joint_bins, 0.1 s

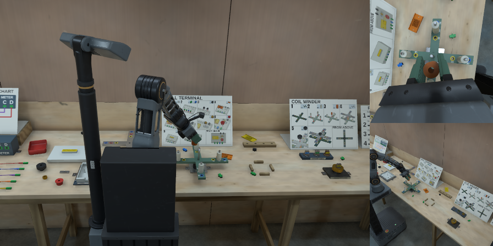R joints 20 5 132 -64 36 -74, 393 -228 189, 17 -62 -76, -96 -26 0, 29. Torso joints 499. Base. Camera -999 -83 978, 89 -5 -45, -4 -100 4

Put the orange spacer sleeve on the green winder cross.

128 129 129 125 127 132 48 128 128 128 128
